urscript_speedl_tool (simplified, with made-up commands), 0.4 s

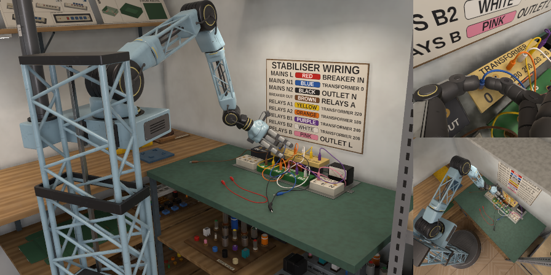R 322 563 1693, 83 56 3, 7 -4 -100, 6, tips 0 -16 158, 30 123 158, 0 13 160, -30 124 158. Camera 1505, -1 29 96, 100 5 0

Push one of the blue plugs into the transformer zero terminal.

speedl(in_tool([-0.014, -0.001, 0.010, 0.00, 0.00, 0.00]), a=5)
rq_move(255)
set_thumb([0.000, 0.014, -0.010])
set_index([0.000, -0.025, 0.019])
set_middle([0.000, -0.021, -0.017])
set_ring([0.000, -0.023, 0.016])
